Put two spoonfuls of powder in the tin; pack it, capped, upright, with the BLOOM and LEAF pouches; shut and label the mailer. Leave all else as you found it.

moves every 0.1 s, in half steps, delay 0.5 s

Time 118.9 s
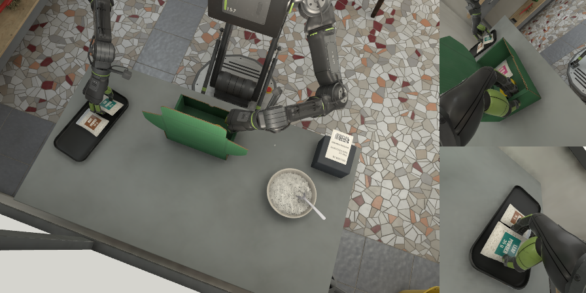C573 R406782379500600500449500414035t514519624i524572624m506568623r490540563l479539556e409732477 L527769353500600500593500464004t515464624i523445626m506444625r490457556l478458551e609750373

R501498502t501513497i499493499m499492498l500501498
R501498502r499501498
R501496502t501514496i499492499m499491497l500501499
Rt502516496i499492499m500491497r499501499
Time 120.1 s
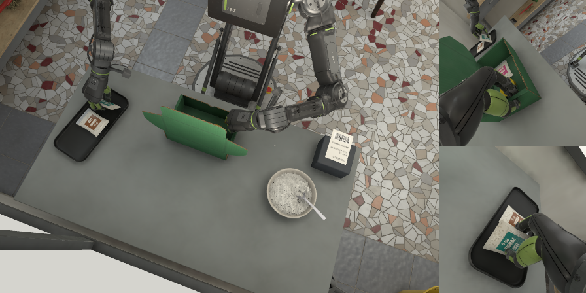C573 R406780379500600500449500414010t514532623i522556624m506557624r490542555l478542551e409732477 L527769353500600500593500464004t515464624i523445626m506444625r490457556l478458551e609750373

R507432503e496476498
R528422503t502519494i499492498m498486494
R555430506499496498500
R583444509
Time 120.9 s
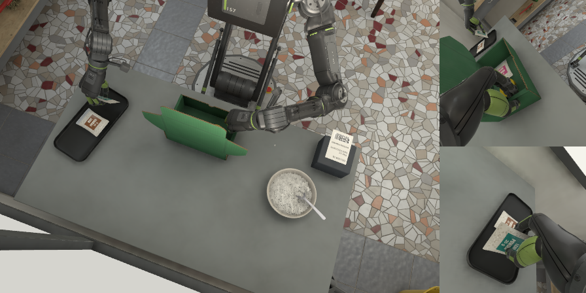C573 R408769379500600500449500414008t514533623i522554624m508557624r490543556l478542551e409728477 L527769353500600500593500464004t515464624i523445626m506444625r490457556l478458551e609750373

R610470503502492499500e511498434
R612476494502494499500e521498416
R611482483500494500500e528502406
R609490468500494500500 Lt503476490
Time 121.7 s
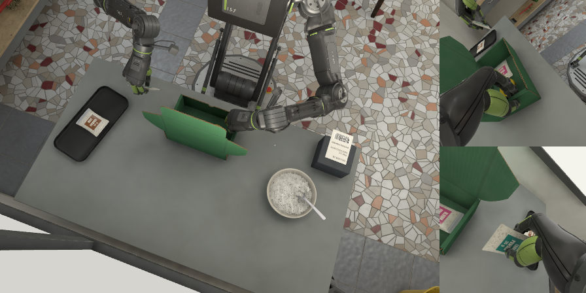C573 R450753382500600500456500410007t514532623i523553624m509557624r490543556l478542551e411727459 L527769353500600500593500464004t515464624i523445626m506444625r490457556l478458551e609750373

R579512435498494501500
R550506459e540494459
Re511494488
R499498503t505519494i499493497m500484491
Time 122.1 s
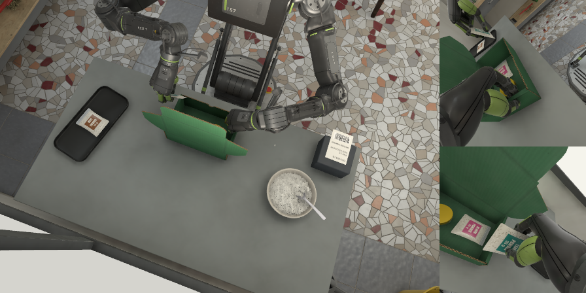C573 R472753372500600500460500408008t512532623i523554624m502557625r490543555l478542551e422729437 L527769353500600500593500464004t515464624i523445626m506444625r490457556l478458551e609750373

R498498504499500498500
hold
hold
R498536501t505517495i499495499m502487493
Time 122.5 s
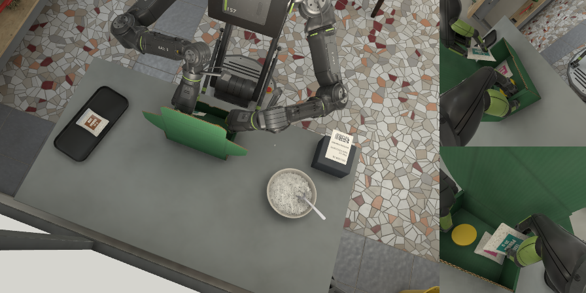C573 R488756359499600500463500407008t513533623i523554625m505557625r490543555l478542551e434729422 L527769353500600501593500464004t515463624i523445626m506444625r490457556l478458551e609750373

R498574501t505513496i500497499m503489494
R498586504t504510497i500498499m502490494
R498572504t504508498i500498499m501491495
R499558503t502506499i500499500m499492496
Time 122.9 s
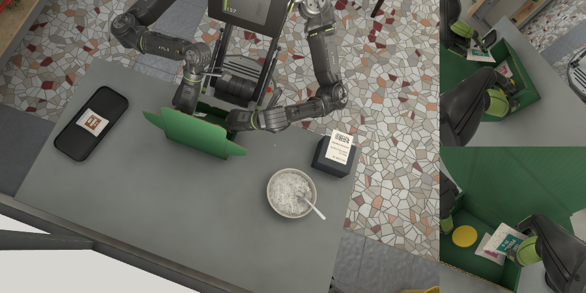C573 R488756359500600500464500407008t513532623i523554624m503557625r490543555l478542551e434729422 L527769353500600500593500464004t515464624i523445626m506444625r490457556l478458551e609750373

R501544502t502504499m500494497
R498522501t501502500i500499500m500498499
R497506499t500500499i500501500m500501500
Rt500498500i500503500m500503500
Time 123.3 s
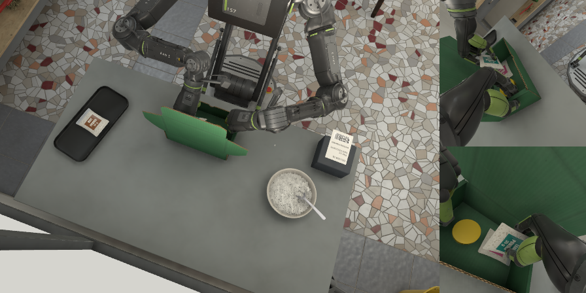C573 R487768359500600500464500407008t514532624i524554625m506557625r490543555l478542551e434736425 L527769353500600501593500464004t515464624i523445626m506444625r490457556l478458551e609750373

R500500500t500496500i500505500m500505500
Rt501483500i500521499m500519499r500497503l501498502
R500496500t502477500i500524500m500523500r500497504l500499503
R499496498t501483500i499519500m500517500r500498507l501498506
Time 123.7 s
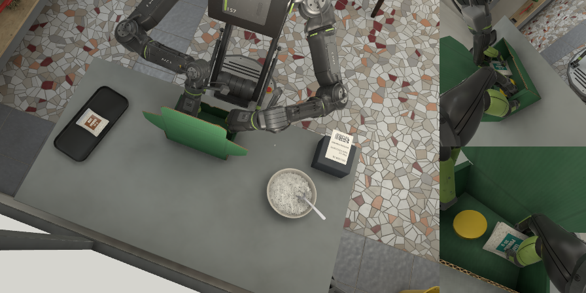C573 R487777359500600500464500407011t514531624i524556625m506558625r490543556l478542551e434741427 L527769353500600500593500464004t515464624i523445626m506444625r490457556l478458551e609750373

Rt501495500
Rt500502500r500500503l500500503
R500498500r500500502l500500502
R499498498r500500502l500500502
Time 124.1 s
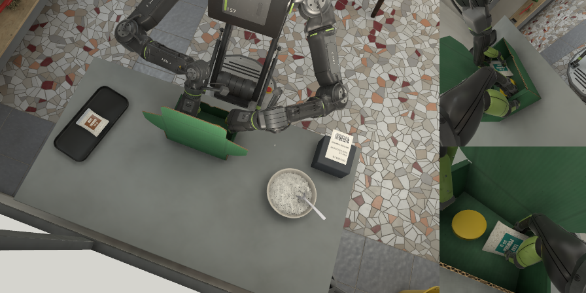C573 R487778359500600500464500407023t514526624i524563625m506565625r490542556l478541552e434741427 L527769353500600501593500464004t515464624i523445626m506444625r490457556l478458551e609750373

Rr500500502
Rr500500502
Li498512495
hold
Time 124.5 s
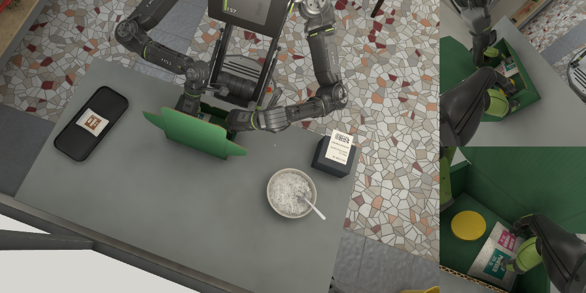C573 R487778358500600500464500407055t515511624i523581625m506582625r490540563l478540557e434741426 L527769353500600501593500464004t515464624i523445626m506444625r490457556l478458551e609750373

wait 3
R497498502e497490499
Re497490499
hold
hold
R501468504
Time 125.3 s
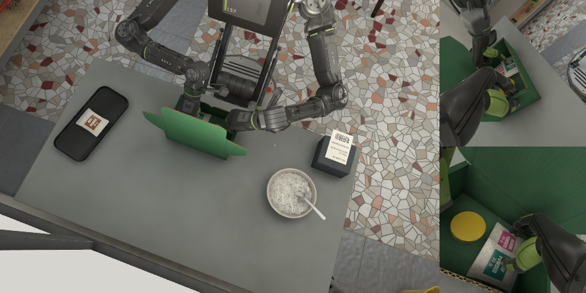C573 R487778358500600500464500407054t515512624i523581625m506582625r490540566l479539559e434741426 L527769353500600501593500464004t515464624i523445626m506444625r490457556l478458551e609750373

R503434508
R503408512
R501404516t500505500i500495500m500495500
R486416522494502492500
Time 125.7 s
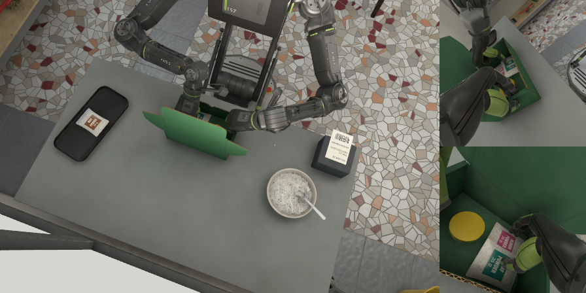C573 R487778358500600500464500407054t515512624i523581625m506582625r490540566l479539559e433740426 L527769353500600501593500464004t515464624i523445626m506444625r490457556l478458551e609750373

R466438525490504482500t500505500i500495500m500495500
R449462527488506475500t500504500i500495500m500495500
R441478527485508471500t500504500i500495500m500495500e439514582
R437486528483508471500e440512593
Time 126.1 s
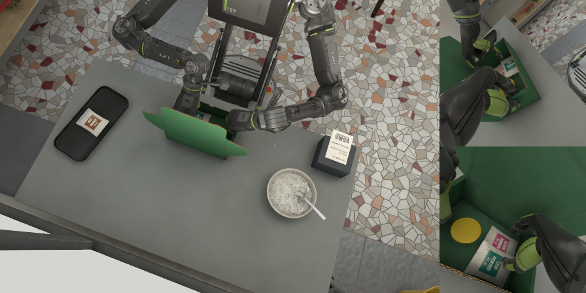C573 R487764359500600500464500407054t515512624i523581625m506582625r490540566l479539559e433733424 L527769353500600501593500464004t515464624i523445626m506444625r490457556l478458551e609750373

R435488529482506469500i500499500m500499500
R437488528483506468500t500506499i500497499m500497499r500500498l500500498
R439488524484508470500t500501500i500499500m500499500r500501500l500499500
R443492519483508471500t500504500i500497500m500497500r500500498l500500499
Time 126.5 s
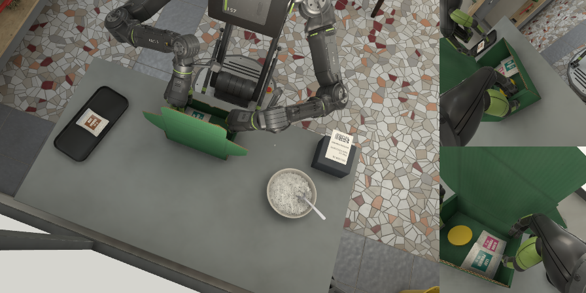C573 R481753363511599494461498408043t515517624i523576625m506576625r490540566l479539559e426732432 L527769353500600501593500464004t515464624i523445626m506444625r490457556l478458551e609750373

R444492516482508469500t500498501i500502501m500501501r500500501l500500501
R440492511482506469500
R437492506482506469500m500502500
R438494501483508468500
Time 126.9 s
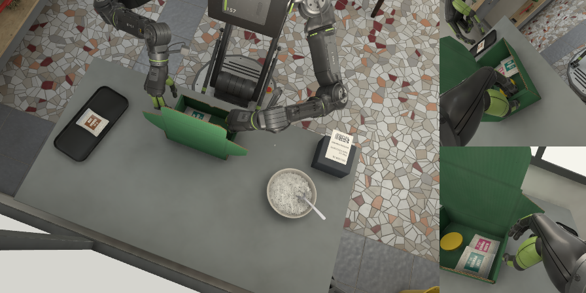C573 R468750369533592480456497410036t515521624i523572625m506572625r490540566l479539559e415735453 L527769353500600501593500464004t515464624i523445626m506444625r490457556l478458551e609750373

R444496492484508470500
R453498484483508471500
R462498475482508469500
R470500448482508469500
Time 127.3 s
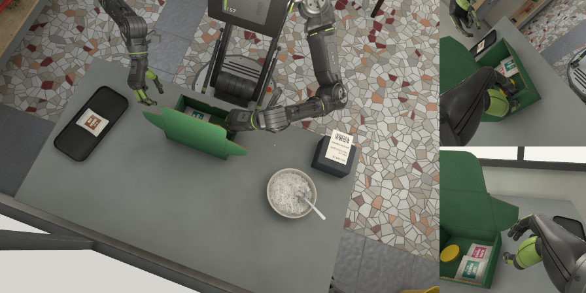C573 R455748371553577465449496414035t515522625i523572626m506572626r490540566l478539559e410734478 L527769353500600500593500464004t515464624i523445626m506444625r490457556l478458551e609750373

R481500426484508472500
R494500444490504482500
hold
hold
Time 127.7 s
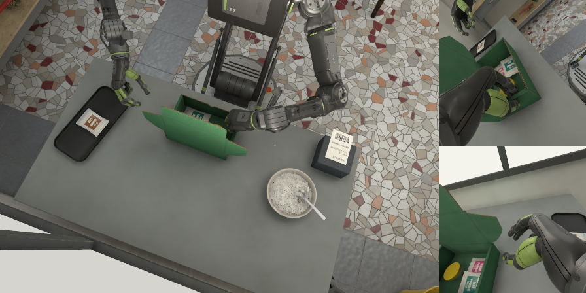C573 R445747369565561455445498417036t515521625i523572626m506572625r490540566l478539559e410733485 L527769353500600500593500464004t515464624i523445626m506444625r490457556l478458551e609750373

hold
hold
hold
hold
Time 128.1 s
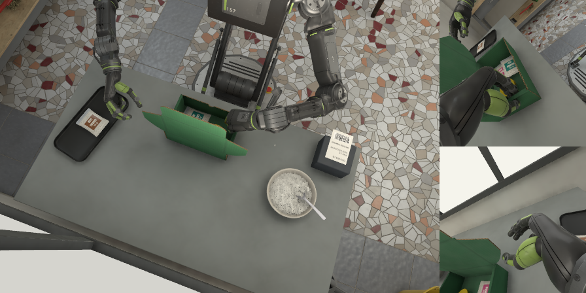C573 R441747357573542447441500419036t515521625i523573626m506572625r490540566l478539559e411741477 L527769353500600501593500464004t515464624i523445626m506444625r490457556l478458551e609750373

R504498499
R504498499
hold
hold
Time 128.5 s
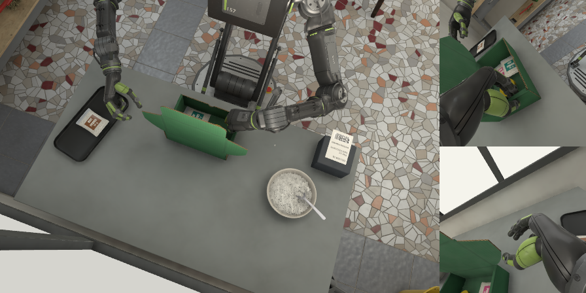C573 R441746357573542446441500419036t515521625i523573626m506572625r490540566l478539559e412741477 L527769353500600500593500464004t515464624i523445626m506444625r490457556l478458551e609750373

R521498495t500504499i500497499m500499499
R541498489498502501500t501512498i500493499m500495499r500500498l501500499
R543496488t500511500i500488500m500490500r500500501l501500500e505508479
R534496489m500489501r500500501
R530496492500500500500t500506499i500497499m500497499r499500500
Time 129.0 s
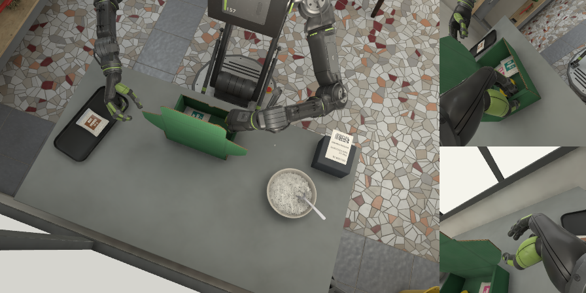C573 R441747357573542446441500419036t515521625i523573626m506572625r490540566l478539559e412741477 L527769353500600500593500464004t515464624i523445626m506444625r490457556l478458551e609750373

R527500494t500501500i500498500m500497500r499500500
R515498497t500507498i500495499m500496499r500500499
Rt501516494i499489497m500490497r500500497l500500498
R501496502t500502500i500498500m500499500r501500500l500500501
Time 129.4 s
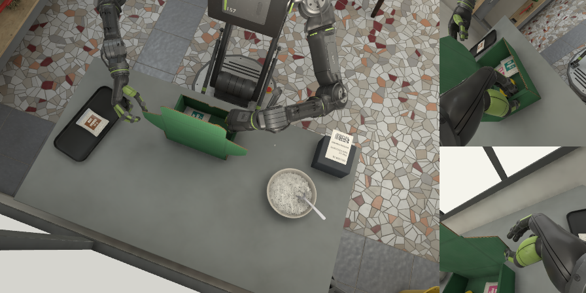C573 R448746354572542445440499420016t515532624i524562626m506564625r490540566l479539559e413743473 L527769353500600500593500464004t515464624i523445626m506444625r490457556l478458551e609750373

Rt501507498i499497499m500497499r500501498l500500499
Rt502515494i499493497m499493497r500501497l500500498
Rt503523489i498489495m499489494r500500497l501500497
Rr500500497l501501497
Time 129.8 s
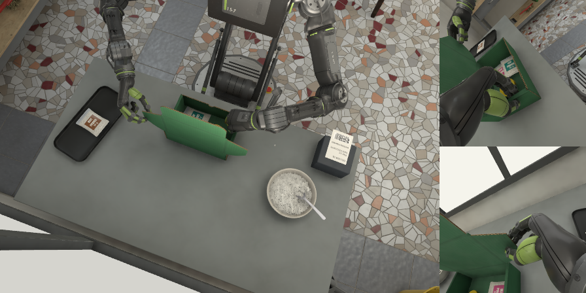C573 R451747353572542445440500420008t515536623i524559625m506560625r490540566l479539559e413744471 L527769353500600500593500464004t515464624i523445626m506444625r490457556l478458551e609750373

Ri498489496m500489495r500500497l501501498
Rl500501498
Rr500501497l500500498
Rt503521490i497488495m499488494l500500498
hold
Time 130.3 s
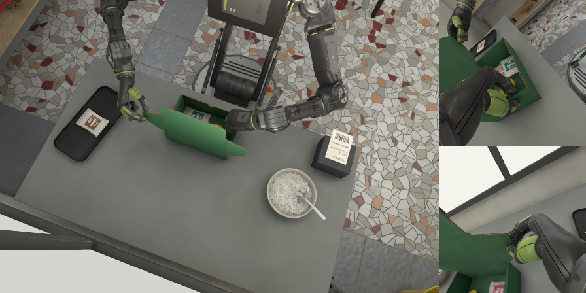C573 R452746353572542446440500420000t515543621i523555624m506557623r490541562l479539557e413744471 L527769353500600500593500464004t515463624i523445626m506444625r490457556l478458551e609750373

Rt503522490r500501498l500501498
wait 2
R512500514502514499500
R518500524503530501500
R522500526501538502500
R525502522500540500500
R526502521500538500500
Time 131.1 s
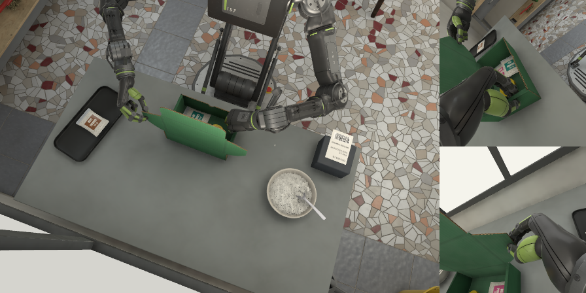C573 R451746353572542445440500420000t515543622i522555624m506556624r490542557l478541552e413744471 L527769353500600500593500464004t515463624i523445626m506444625r490457556l478458551e609750373

R528502520500538500500
R530502516500538500500
R533502514502538499500
R535502513502538499500
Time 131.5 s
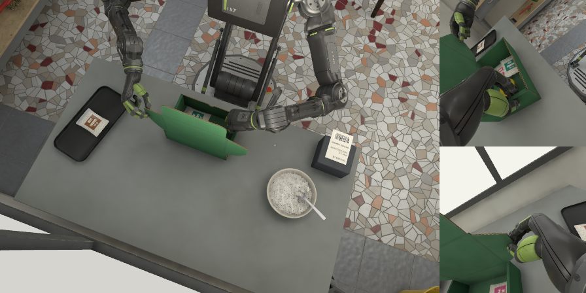C573 R453746356561543434427500432000t515543622i522555624m506557624r490542556l478541551e415749473 L527769353500600500593500464004t515464624i523445626m506444625r490457556l478458551e609750373

R538502510500538500500e557538428
R541502506500538500500e563530421
R540500502502538499500e569524420
R540500499502538499500e573518419
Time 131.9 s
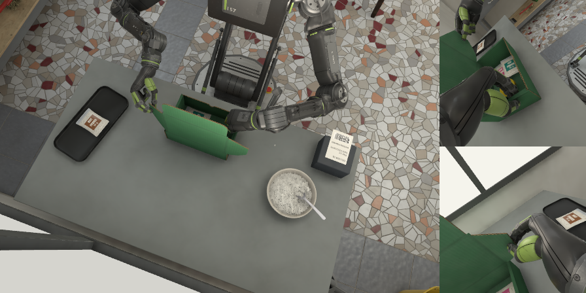C573 R457746360540542419411499455000t515544622i522555624m506557624r490542556l478541551e423760467 L527769353500600500593500464004t515464624i523445626m506444625r490457556l478458551e609750373

R540500499500538500500e585520426
R542500494500538500500e603526435
R544500487500538500500e631536448
R545500484501538502500e647536461
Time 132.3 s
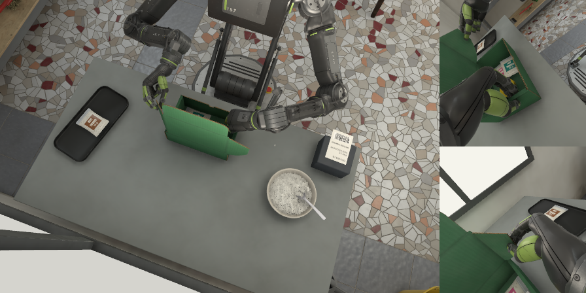C573 R463746362513542410401500486000t515544622i522555624m506557624r490542556l478541551e438770449 L527769353500600500593500464004t515464624i523445626m506444625r490457556l478458551e609750373

R540502488503534501500t502517492i499490496m499491496e635524474
R522500500502510499500t500506498i500496499m500497499e568516500
R501500512502482499500t500499500i500501500m500502500
R485500520500468500500t499497500i499503500m500504500
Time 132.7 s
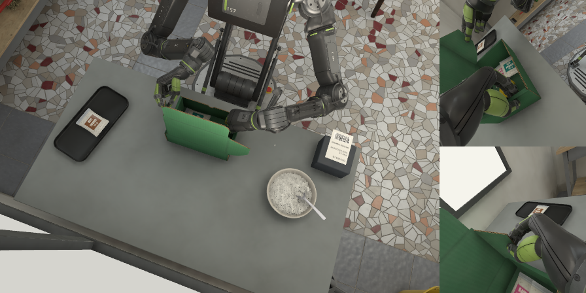C573 R469746361490542410401500511000t516543622i522555624m506556624r490542556l478541551e451773438 L527769353500600500593500464004t515464624i523445626m506445625r490457556l478458551e609750373

R480500521500464500500t499501500i499500500m500501500
R479498519500462500500t499499499i500500499m500502500
R476498518500462500500t500490501i500508500m500508501r500499502l500499501
R473498521500462500500t500482501i501517500m500515501e431504559
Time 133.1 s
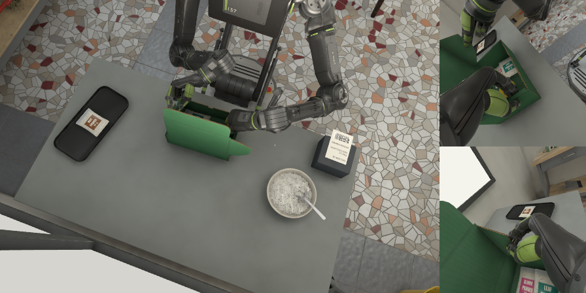C573 R475746359473542414405500530000t516542622i523556625m506555624r490542556l478541551e475779433 L528769353500600501593500464004t515464624i523444626m506445625r490457556l478458551e609750373

R470498520500462500500t500483502i501519500m500513501r500499506l500498505 Lt502477491i498511496
R467498520499462498500t500488501i501511500r500499504
R467498520499462498500i501501500m500503500
R460496515500462500500t500494500i500499500m500504500r500500502l501500502
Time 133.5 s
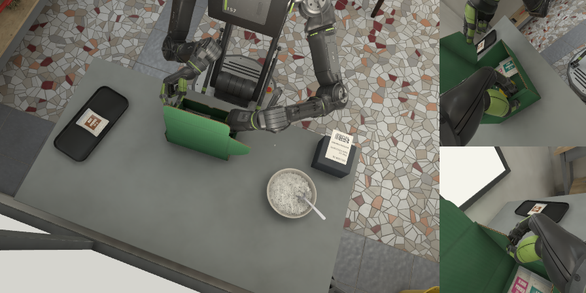C573 R472746363498543409400500502003t515541622i522559625m506558624r490542556l478541551e463783446 L527769353500600501593500464004t515464624i523444626m506445625r490457556l478458551e609750373

R452498511500462500500t500494500i500501500m500505500l501500502e416460579
R446498505499462498500t500494500i500504500m500505500r500500502
R445498501499460498500r500500502l500500502
R443496490500462500500
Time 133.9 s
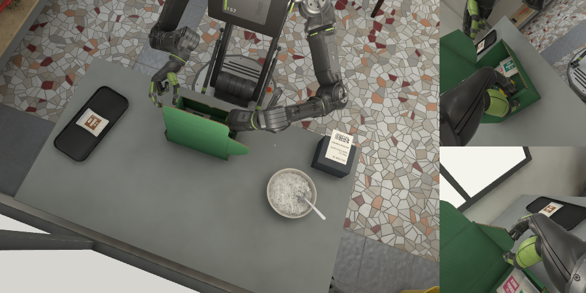C573 R467747366521543412403500477036t515523624i523577625m506573625r490541561l478539555e452783456 L527769353500600501593500464004t515464624i523444626m506445625r490457556l478458551e609750373

R444496478500462500500r500500502
R455496465499462498500
R470498460499464498500
R495498453500464500500
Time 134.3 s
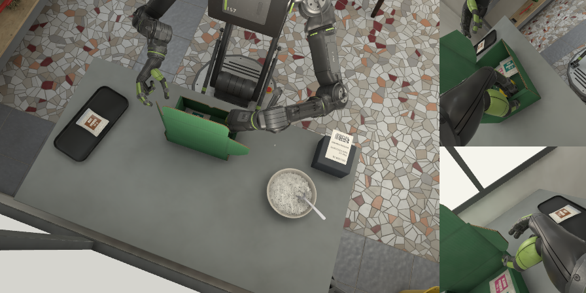C573 R458747368545543421413500451046t515517624i524578625m506577625r490541563l479539558e435775473 L527769353500600501593500464004t515464624i523444626m506445625r490457556l478458551e609750373

R515498447500462500500
R527500443500462500500
R527500448500464500500
R519498468498478501500
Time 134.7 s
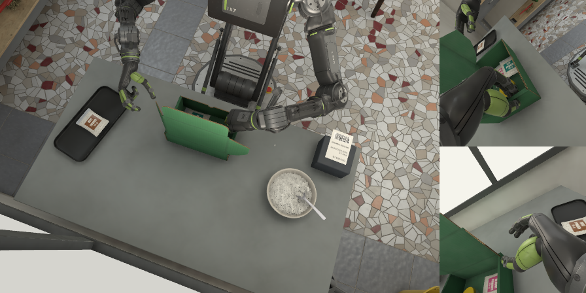C573 R448746363568542440433500425049t515515624i524579625m506579625r491540566l479539559e421760478 L527769353500600500593500464004t515464624i523444626m506445625r490457556l478458551e609750373

hold
R504498502
R502498503500500500500
hold
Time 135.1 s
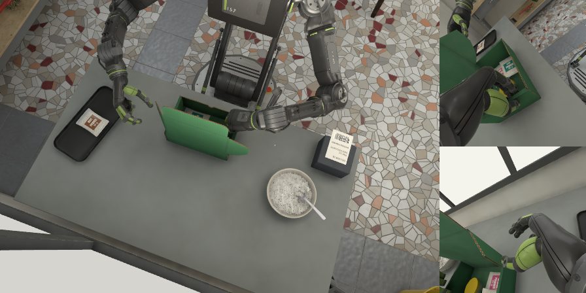C573 R450746354580542458453500412049t515515624i524579625m506579625r491540566l479539559e421758466 L527769353500600500593500464004t515464624i523444626m506445625r490457556l478458551e609750373

hold
hold
hold
R517498493500490500500
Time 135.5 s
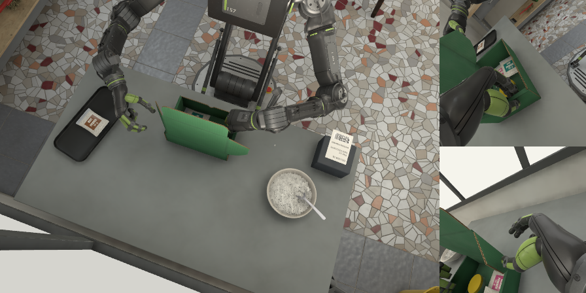C573 R452746350584542466462500407049t515515624i524579625m506579625r491540566l479539559e423758460 L527769353500600500593500464004t515464624i523444626m506445625r490457556l478458551e609750373

R534498487500478500500
R544498487500474500500
R546500493500476500500
R545500496500476500500
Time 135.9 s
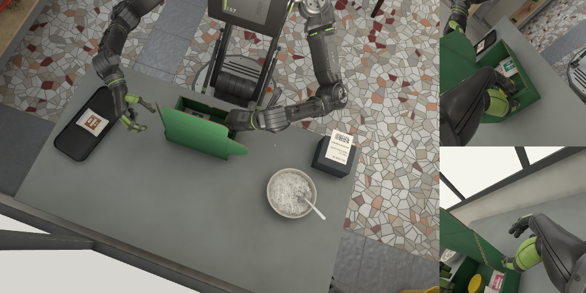C573 R452747350584542466463500407049t515515624i524579625m506579625r491540566l479539559e423758459 L527769353500600501593500464004t515464624i523444626m506445625r490457556l478458551e609750373

R543500495500478500500t500504500i500495500m500495500
R539502493500480500500 Lt501476490
R534502494498484501500t500501500i500499500m500499500
R528502495498486501500t501509499i500497500m500497499r500500499
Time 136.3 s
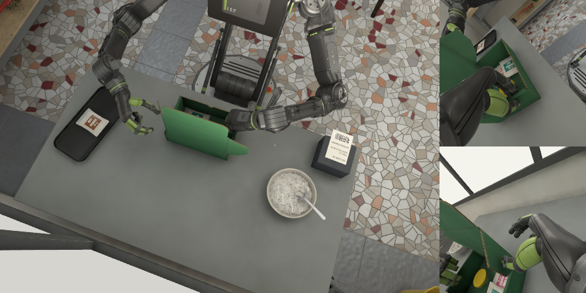C573 R458747348588542477475500403049t515515624i524579625m506579625r491540566l479539559e425758453 L527769353500600501593500464004t515464624i523444626m506445625r490457556l478458551e609750373

R524500496501490502500t502519497i499492499m500493498r500500497l501500497
R520502494500494500500t502523495i499489498m500490497
R519502492500496500500t501511498i499495499m500495499r499500497
R519502492t501505499i500494499m500495500r499500497l500500498
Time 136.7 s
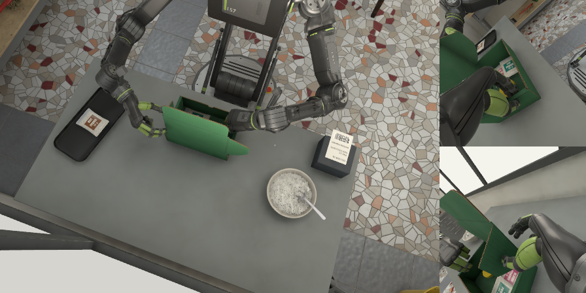C573 R467747347590542492491500400044t515517624i524576625m506575625r491540566l479539559e429757446 L527769353500600500593500464004t515464624i523444626m506445625r490457556l478458551e609750373

R519502492i500495500l500501498
R518502490t501503500m500496500r500501498
R515504490t501505500i500496500m500496500
Rt501507499i500496500m500495500
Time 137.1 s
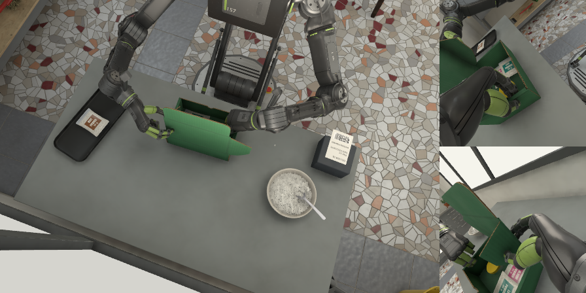C573 R471748346591542499499500400027t515529623i523571625m506570623r491540563l479539557e431757442 L527769353500600500593500464004t515464624i523444626m506445625r490457556l478458551e609750373

R506502498t501508498i500496499m500495499
R506500501t501510498i499494499m500494499
Rt501510497m499494498
Rt500510497i499494499m499494499l500500499
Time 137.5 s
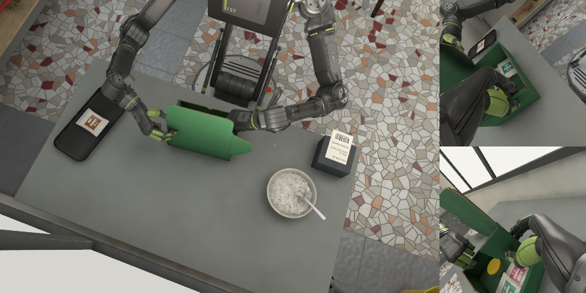C573 R474748344591542500500500400019t515532622i523566624m506566623r490540561l479540555e433757439 L528769353500600500593500464004t515464624i523444626m506445625r490457556l478458551e609750373

Rt500510497i500494499m500493499r500501499
Rt500510497i500494499m500494499
Rt500511496i500494498m500494498l500501499
Rt500513495i499494498m500493498r500500499 Lt500482493i499509497m500506497
